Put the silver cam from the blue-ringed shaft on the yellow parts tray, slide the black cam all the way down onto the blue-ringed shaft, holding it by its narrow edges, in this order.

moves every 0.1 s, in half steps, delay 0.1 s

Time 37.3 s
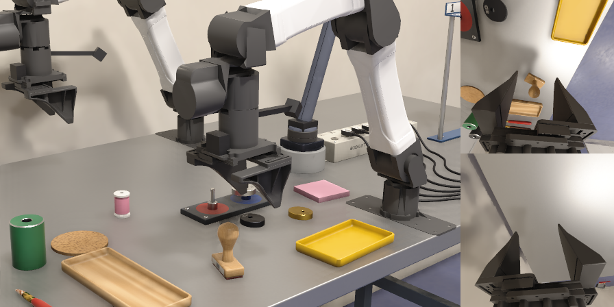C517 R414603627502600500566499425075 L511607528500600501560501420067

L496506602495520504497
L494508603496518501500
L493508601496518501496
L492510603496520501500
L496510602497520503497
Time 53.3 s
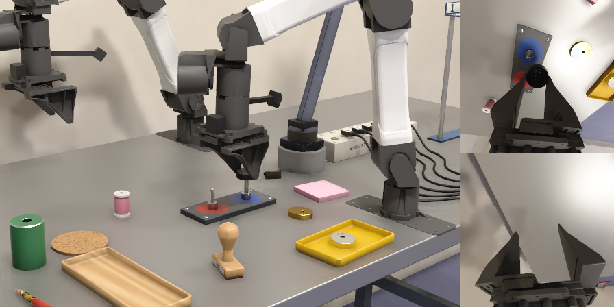C517 R414603627502600500566499425075 L507613575496600501566504425039

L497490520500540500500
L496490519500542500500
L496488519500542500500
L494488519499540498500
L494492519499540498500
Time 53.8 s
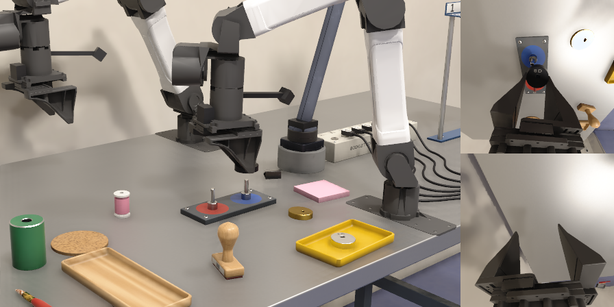C517 R414603627502600500566499425075 L506611579495600502539503408039

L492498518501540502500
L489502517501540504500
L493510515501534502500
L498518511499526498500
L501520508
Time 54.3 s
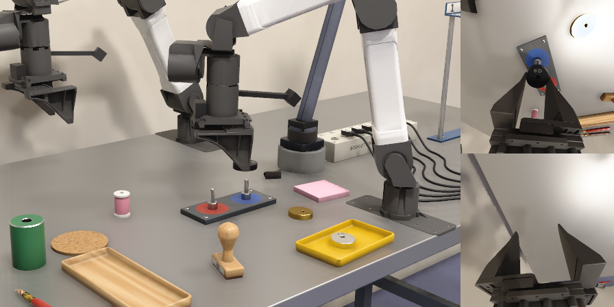C517 R414603627502600500566499425075 L505612582495600502510503401039

L503522503
hold
hold
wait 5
L500512496499502498500
L499516487497500497500
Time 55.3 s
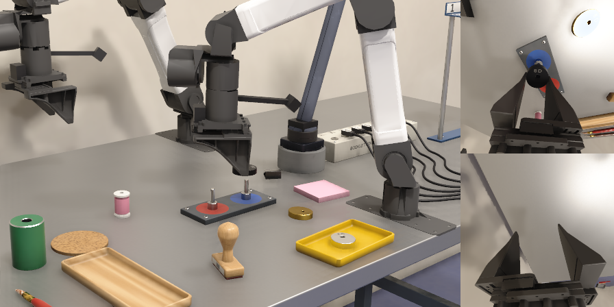C517 R414603627502600500566499425075 L505614582495600502507503400039

hold
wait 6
L499506498
L496506501500500500500
L496510501499500498500
L497514499499500496500
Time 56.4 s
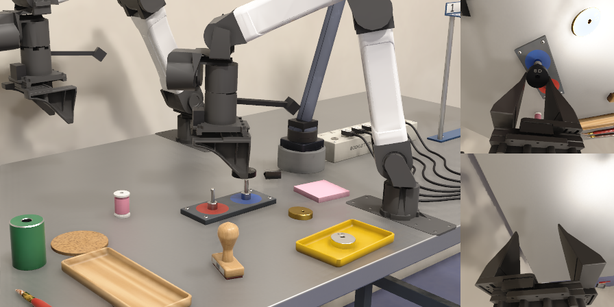C517 R414603627502600500566499425075 L505615582496600502507502400039

L499516498500500494500
L500514500
L498514501499500496500
L500512500499500496500
L501512497
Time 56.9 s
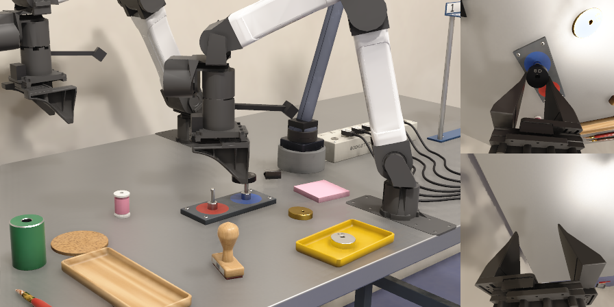C517 R414603627502600500566499425075 L505618582499600501507501400039

hold
hold
L500508500499498503500
L499512498499498509500
L501520497500498506500
L503526501501498502500
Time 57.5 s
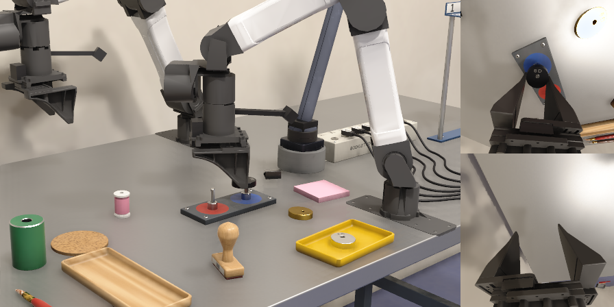C517 R414603627502600500566499425075 L505621582497600501507501400039

L503522503
L503520501501498497500
L503518501
L503518503
hold
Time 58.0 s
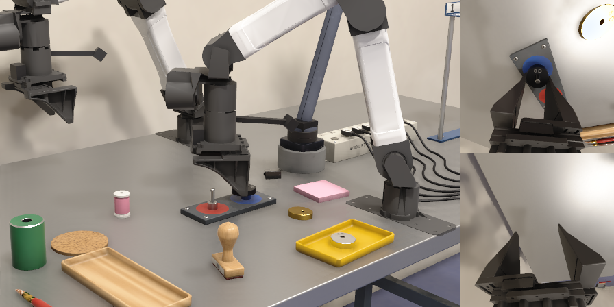C517 R414603627502600500566499425075 L505624582497600501507502400039

hold
L503516503501500497522
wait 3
L504510500
L501482497500500500500
L500448496499500503500
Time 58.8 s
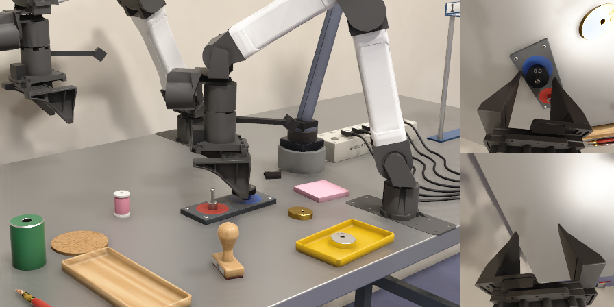C517 R414603627502600500566499425075 L505624582497600501507502400061

L493418494
L488402496
L490408497
L498420501
L500442500
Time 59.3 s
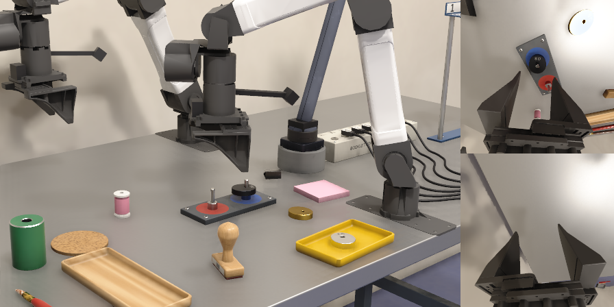C517 R414603627502600500566499425075 L505609581497600501508501400061

L501460497501500502500
L501474497
hold
L498486501
hold
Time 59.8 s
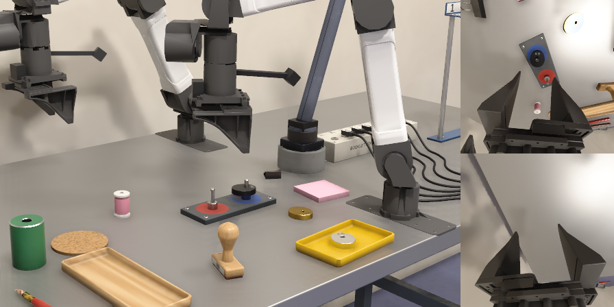C517 R414603627502600500566499425075 L505602581498600501508501400061

hold
hold
hold
hold
hold
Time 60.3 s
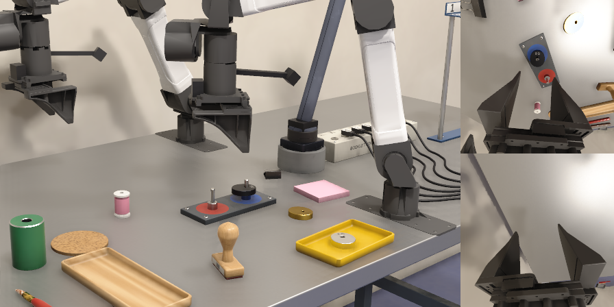C517 R414603627502600500566499425075 L505602581497600501507501400061

hold
hold
hold
